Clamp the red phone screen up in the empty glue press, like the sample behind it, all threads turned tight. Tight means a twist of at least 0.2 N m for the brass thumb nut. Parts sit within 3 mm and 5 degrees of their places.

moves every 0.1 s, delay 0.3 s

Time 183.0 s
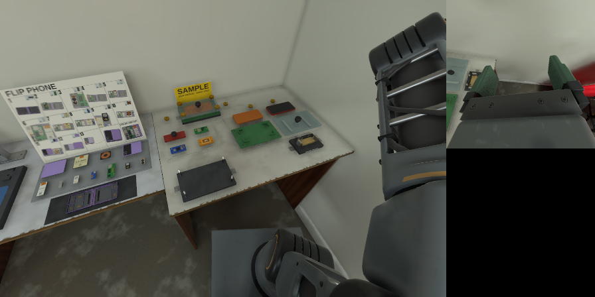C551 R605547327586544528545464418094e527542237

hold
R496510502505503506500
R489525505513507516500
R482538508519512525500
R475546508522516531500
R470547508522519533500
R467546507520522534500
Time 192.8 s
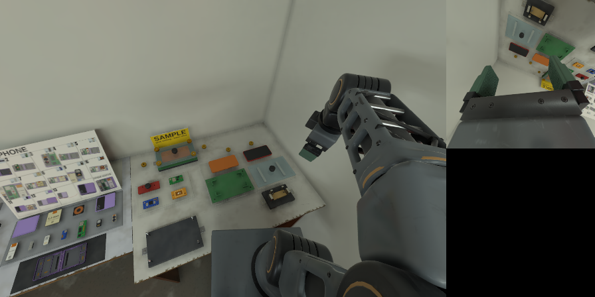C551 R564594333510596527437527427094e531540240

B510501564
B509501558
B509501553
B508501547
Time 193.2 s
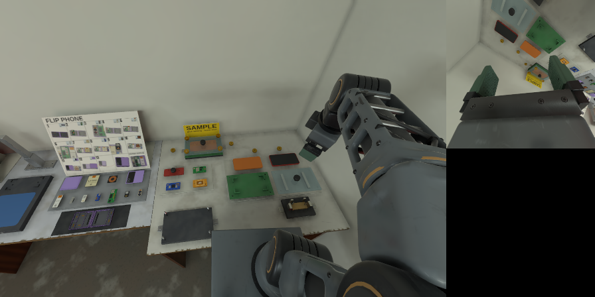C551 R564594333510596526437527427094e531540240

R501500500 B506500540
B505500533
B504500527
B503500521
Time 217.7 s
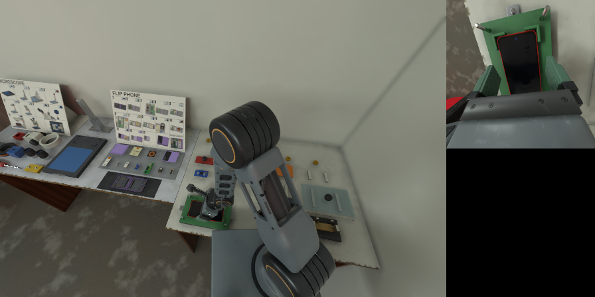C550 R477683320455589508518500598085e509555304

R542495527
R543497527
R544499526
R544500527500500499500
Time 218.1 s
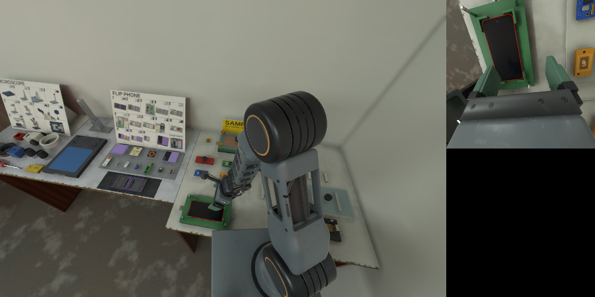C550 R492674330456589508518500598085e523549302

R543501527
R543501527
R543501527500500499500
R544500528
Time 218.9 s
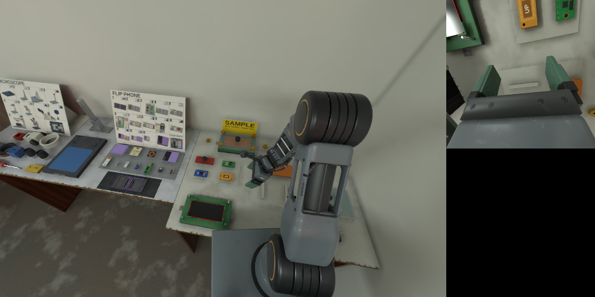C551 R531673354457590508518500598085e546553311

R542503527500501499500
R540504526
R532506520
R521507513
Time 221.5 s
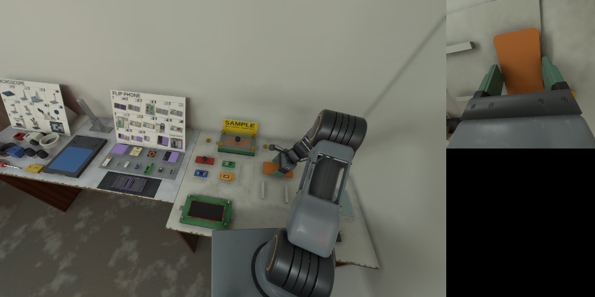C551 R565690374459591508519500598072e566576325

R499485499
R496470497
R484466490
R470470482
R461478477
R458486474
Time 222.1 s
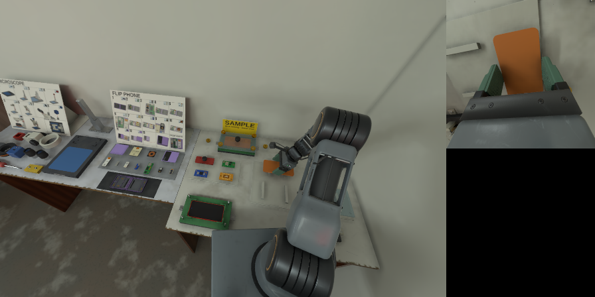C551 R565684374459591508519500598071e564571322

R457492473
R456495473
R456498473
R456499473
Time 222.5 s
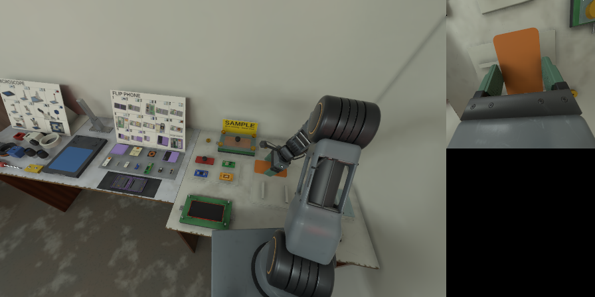C551 R549674364459591508519499598071e555558315

R456499473
R456499473
R456500473
R456500473
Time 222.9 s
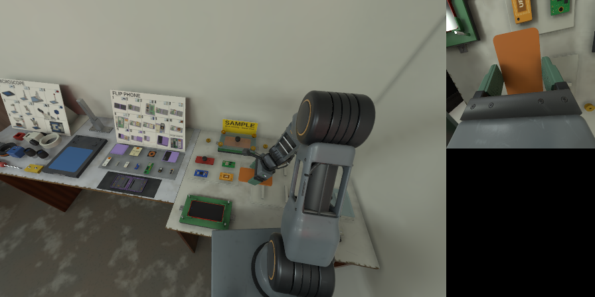C551 R529672352459591508519500598071e545552309

R456500473
R456500473
R456501474
R456502474500499500500
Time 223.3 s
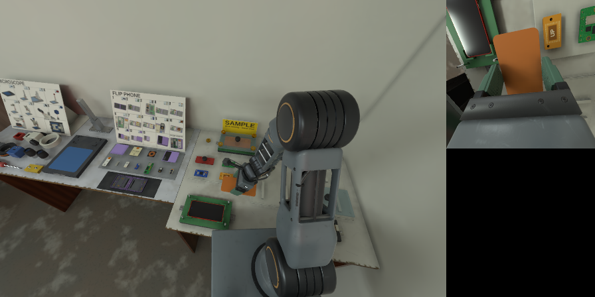C551 R509672340459591508519500598071e534549304

R457505474
R460507476
R471511483
R483513491
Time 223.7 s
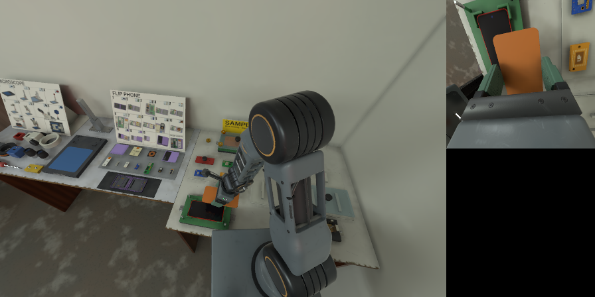C551 R490673328459591508518500598071e522548299

R492509497
R498503500
hold
hold
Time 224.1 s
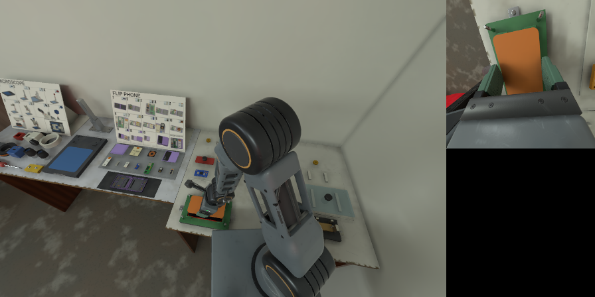C551 R477678320459591508518500598071e511551298

R500501500
R500502500
R500504500
R500505500
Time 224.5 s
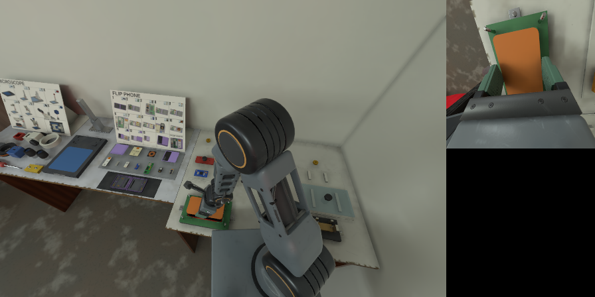C551 R476679320459591508518500598071e510551299

R499505500
R499505500
R500505500
R501505501
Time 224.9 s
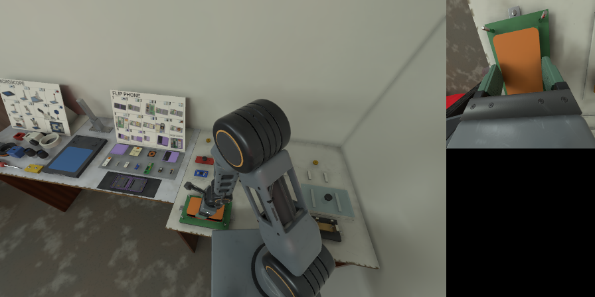C551 R476680320459591508518500598071e509553300

R501505501
R500506500
R500505499
R500505500
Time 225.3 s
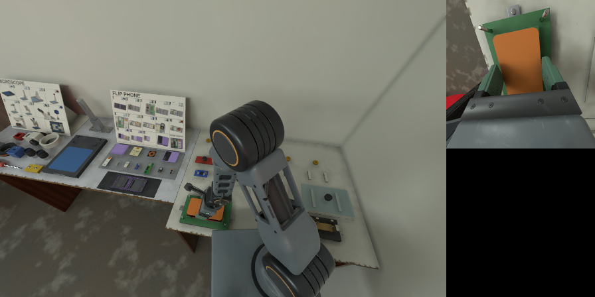C551 R476683320458591508518500598071e508555302

R500505500
R500505500
R500505500
R500505500
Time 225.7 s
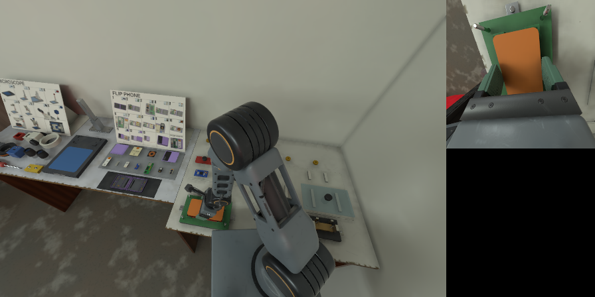C551 R476685320458591508518500598071e506557304

R500503500
R500500500
hold
hold
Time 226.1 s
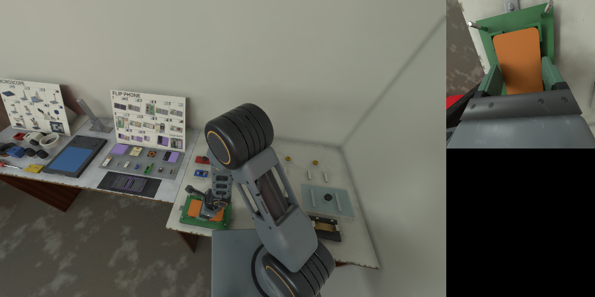C550 R476687320458591508518500598071e505558306

hold
hold
hold
R500500500500500500514
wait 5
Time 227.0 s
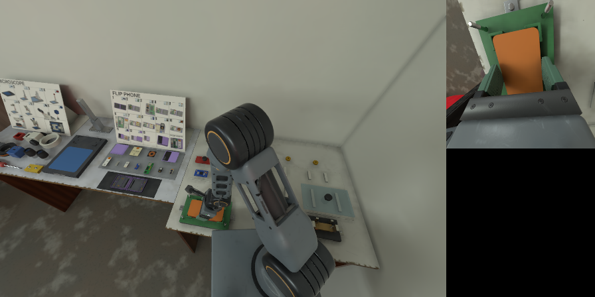C551 R476687320458591508518500598071e505558306

hold
hold
R500485500
R502469501
R509462505
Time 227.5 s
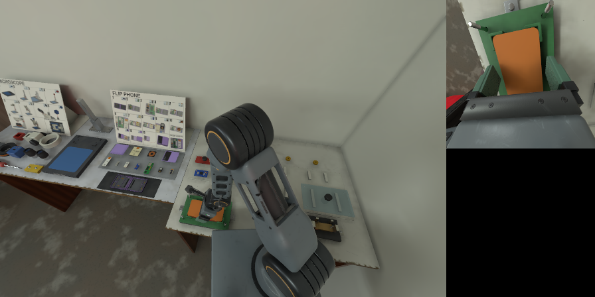C551 R476687320458591508518500598085e505558306

R517462511
R528468518
R536477522500500500461
R541486524
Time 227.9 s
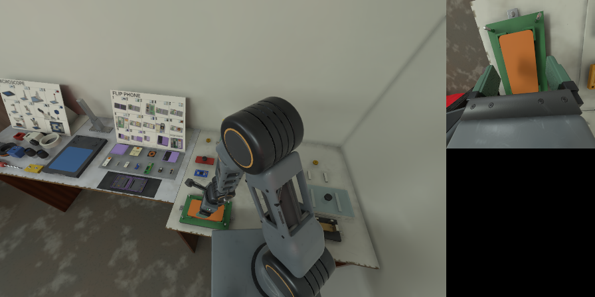C550 R478674322458591508518500598085e513550298

R544492525
R546496524
R547499522
R548500519
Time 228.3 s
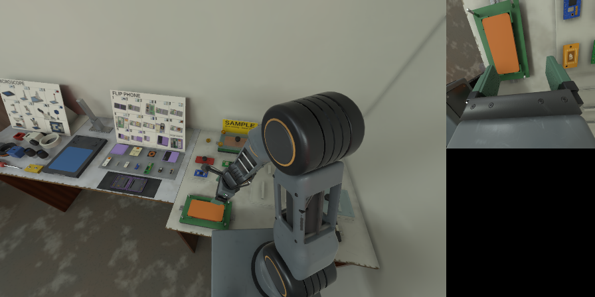C551 R495665332458590508518500598085e527543293

R549500517
R550501515
R550502512
R550501510
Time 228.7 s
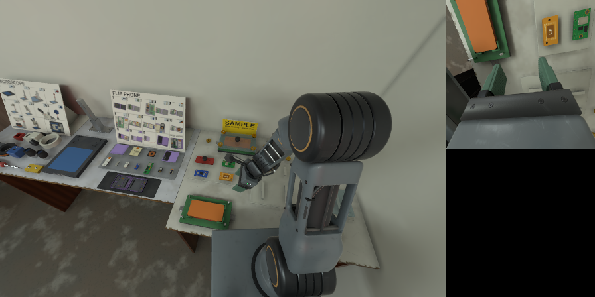C551 R516663341458591508518500598056e537544296

R551501507500500500500
R551501505
R551501503
R552501500
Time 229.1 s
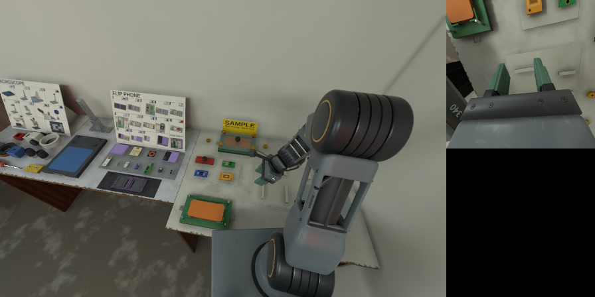C551 R539663346459591508518499598046e547546299

R552501497
R551501495500500500500
R550501492
R551502490
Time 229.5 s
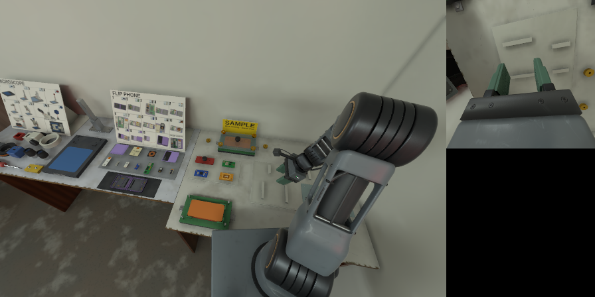C551 R562663346459591508518500598046e558548300

R551502488
R549504487
R548507486500500500500
R546512485
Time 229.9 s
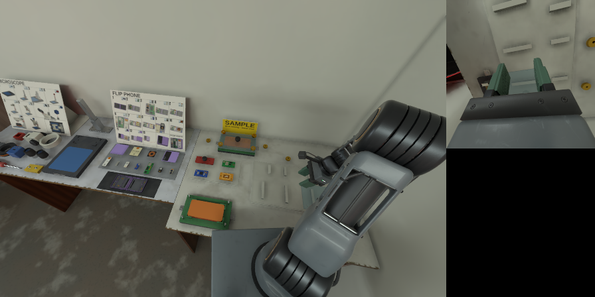C551 R585664342459591508519500598046e569552299

R542517486
R528521491
R514521496
R504514499
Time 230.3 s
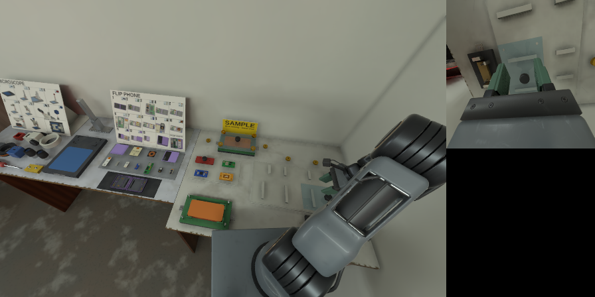C551 R606667335459591508519500598046e581558297

hold
hold
hold
hold
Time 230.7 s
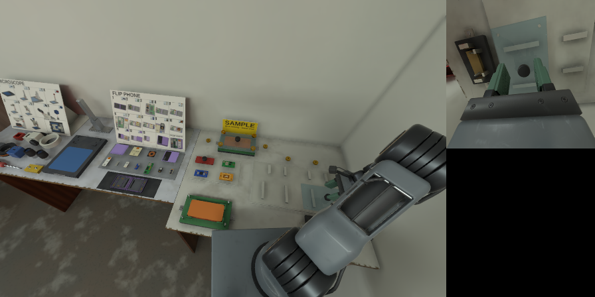C551 R612674333459591508519500598046e588565298

R501509501
R502518501
R502522501
R501522500
R500518500
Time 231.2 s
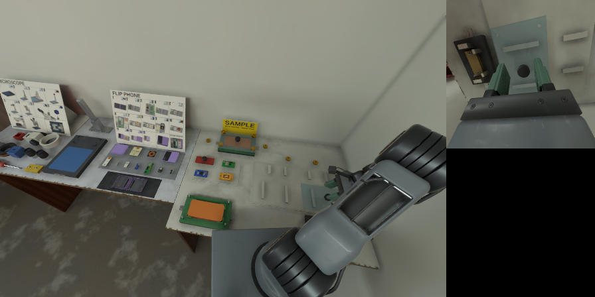C550 R612676334459591508519500598046e589566298

R500513500
R500507500
hold
hold
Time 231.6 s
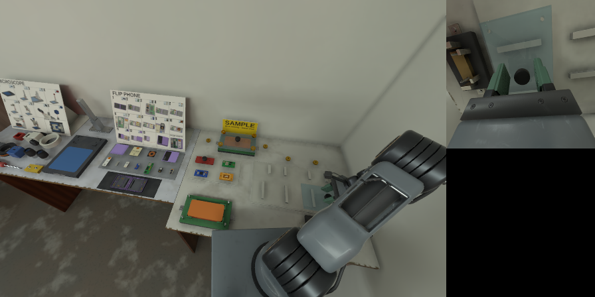C551 R613685334459591508519500598046e592572301

R499500500500500500472
hold
R500500500
hold
hold
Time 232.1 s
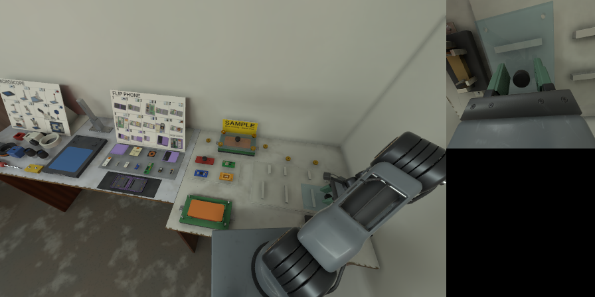C551 R613687334459591508519500598046e593573301

hold
hold
hold
R500484500
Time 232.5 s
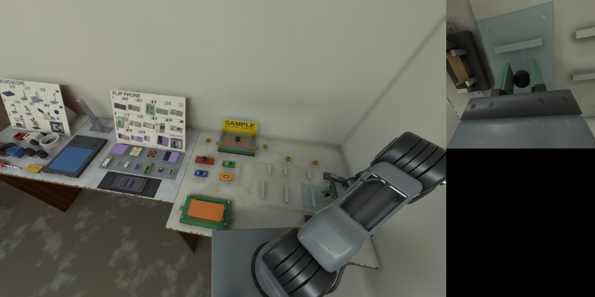C551 R613687334459591508519500598029e593573301

R498468501
R490457504
R480455506
R469462511
R458473514
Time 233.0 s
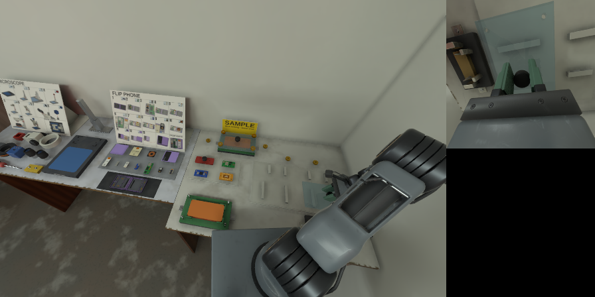C551 R612680334459591508519500598029e590568299

R452484515
R450491515
R449495514
R448498512
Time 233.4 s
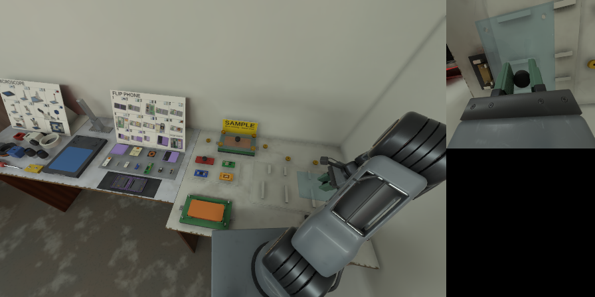C551 R599664338459591508519500598029e577556297

R447499509
R447500507
R448500505
R447499503
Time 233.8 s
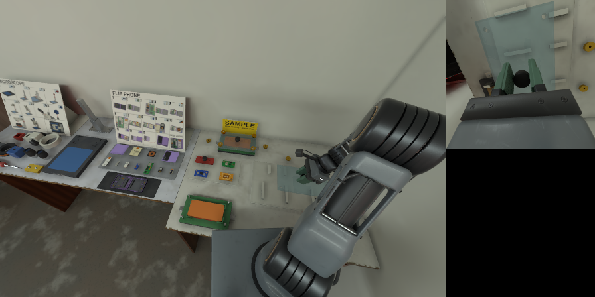C551 R576662345459591508519500598029e565550298

R447499500
R447500497500499500500
R448500494
R448499492
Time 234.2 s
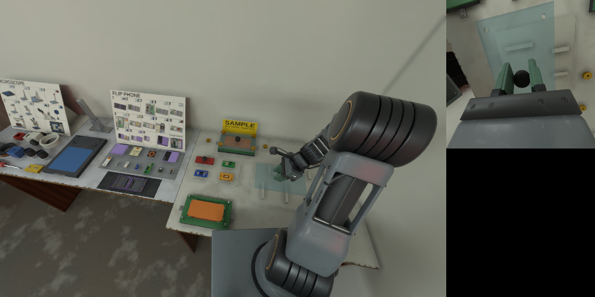C551 R553662347459591508519500598029e554547298

R448499488
R449499486
R449500484
R450500482
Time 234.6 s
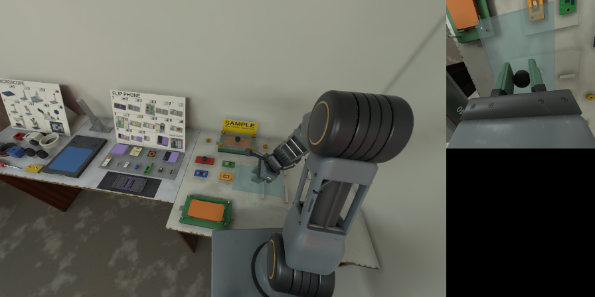C551 R529662345459591508518500598029e543544297

R452501479
R453502476500500500500
R453504475
R455507474
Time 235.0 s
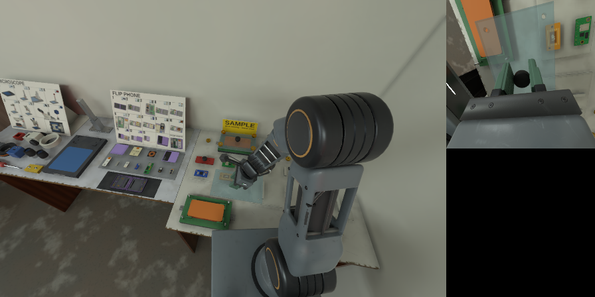C551 R506662338459591508518500598029e534543293

R460514475
R466521479
R479523487
R492520495
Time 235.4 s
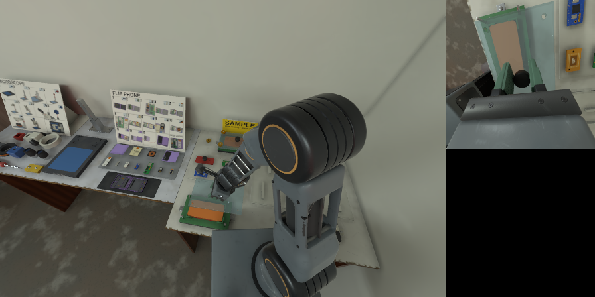C551 R486664327459591508518500598029e524543290

R499511499
R500504500
hold
hold
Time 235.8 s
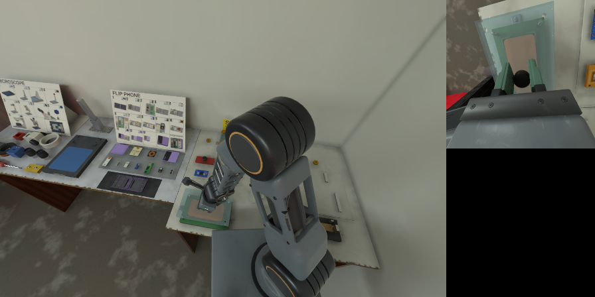C551 R476673321458591508518500598029e514548294

hold
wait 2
R501501500
R501503500500500499500
R501504500
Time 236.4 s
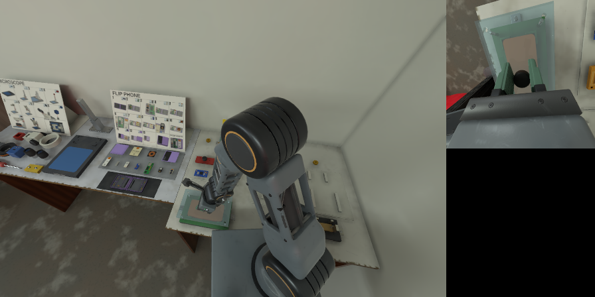C551 R475674321458591508518500598029e513548295

R501505499
R501505499
R500505500
R500505500
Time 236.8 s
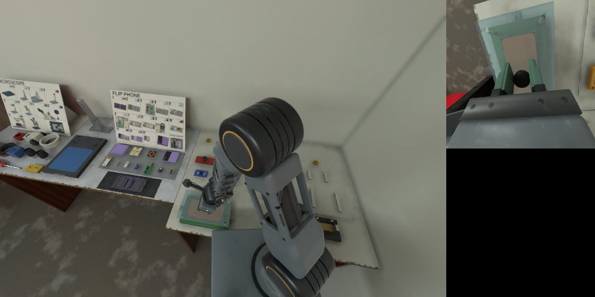C551 R476676321459591508518500598029e512549296

R500505500
R500504500
R501504500
R501505500
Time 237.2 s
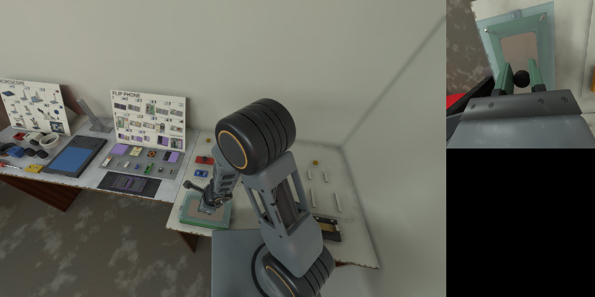C551 R476678320459591508518500598029e511551298

R500505500
R500505500
R500505500
R501503500
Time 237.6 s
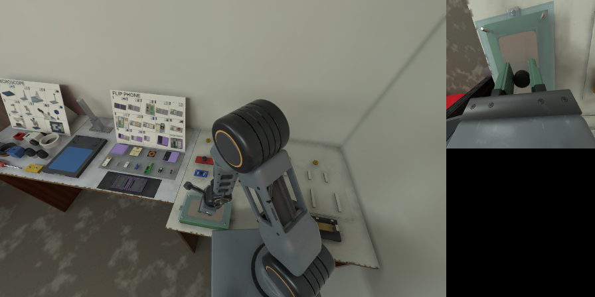C551 R476681321459591508518500598029e509553300

R500499500
hold
hold
hold
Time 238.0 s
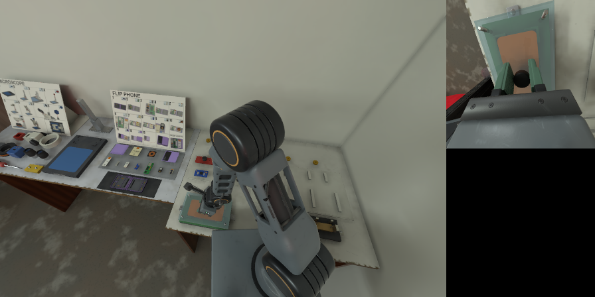C551 R476682321459591508518500598029e508554302

hold
hold
R500499500500500500517
R500500499
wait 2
R501500500
hold
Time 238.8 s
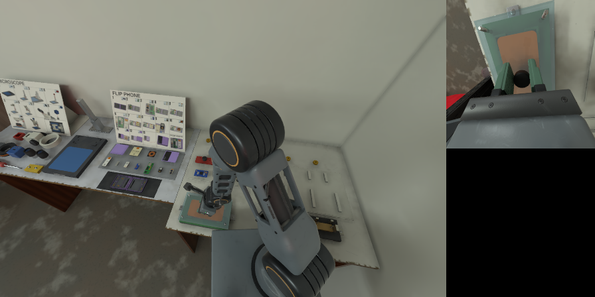C551 R475682320459591508518500598033e508554302

hold
hold
R502486501500499500500
R506473503501496500500
R521473509505489499500
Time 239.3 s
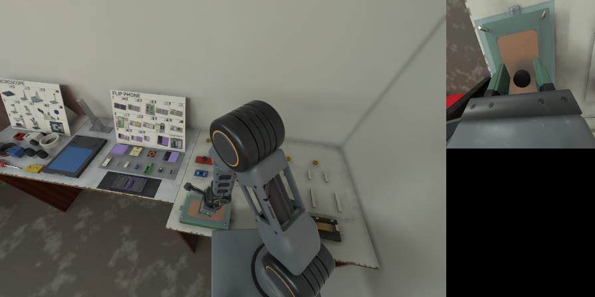C551 R476682320459591508518500598046e508554302

R536481517509481498500
R544490521510476498500
R546496521511475498494
R546499521511475498500
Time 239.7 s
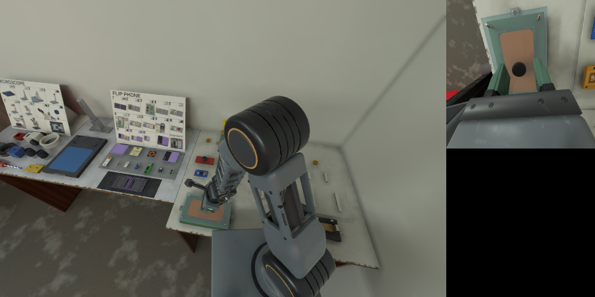C550 R480673323459591508509496599046e516548296

R547500521511474497500
R547501521511474497500
R546501522511475497500
R547501522511474496500
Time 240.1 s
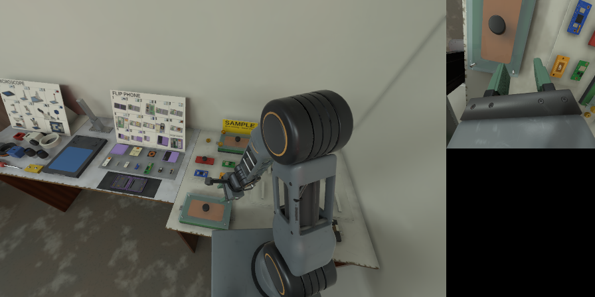C551 R500670332459591507473480594046e529546299

R548501522511474496500
R547501522510474496500
R547501522510474496500
R547501522510474495500
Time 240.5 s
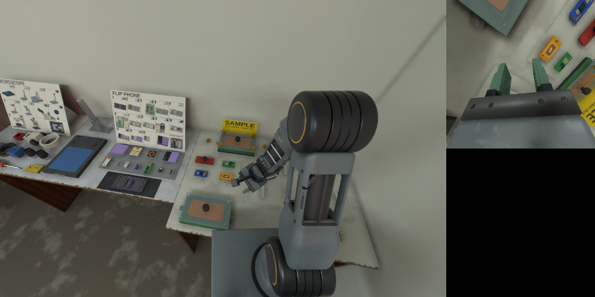C551 R521670341461592507438468572040e540547303

R547501522510474495500
R547501523509474495500
R547501523508474494500
R548501522508474494500
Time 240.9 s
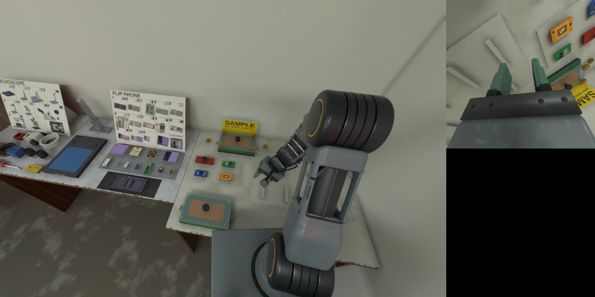C551 R543670350464593506414464537040e550550306

R547501522508474494500
R547501522507473493500
R548501522506473493500
R548501522506474493500
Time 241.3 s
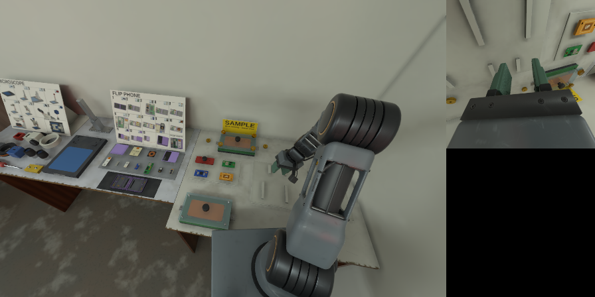C551 R564671360470595505405470496040e559556310

R548501522506473493500
R548501522505473492500
R548501522504473492500
R547503522502473491500
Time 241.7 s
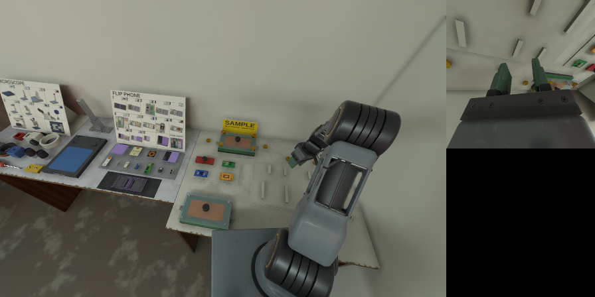C551 R585671369478597504412482455040e567563314

R547506522502473491500
R544512521501474492500
R539519518500477492500
R525524512500485494500
